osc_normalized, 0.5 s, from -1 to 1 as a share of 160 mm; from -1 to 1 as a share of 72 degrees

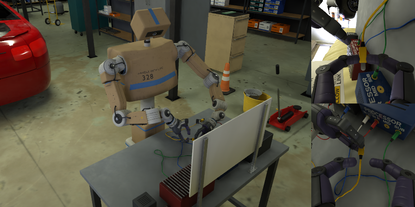R 440 -24 135, 30 60 -74, 60 -72 -35, 22, tips 0 -19 130, 0 19 131. L 458 2 109, 10 -95 -30, -22 27 -94, 8, tips 0 13 130, 0 -12 131. Base. Camera 1333 -967 1054, -69 54 -48, 62 79 -1

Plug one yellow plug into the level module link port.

[0.002, 0.012, -0.008, -0.001, 0.001, 0.001, 0.66, 0.000, 0.000, 0.000, 0.000, 0.000, 0.000, 0.006, -0.018, 0.001, -0.002, -0.001, -0.001, 1.00, 0.000, 0.060, 0.045, 0.000, -0.082, 0.071, 0.000, 0.000, 0.000]
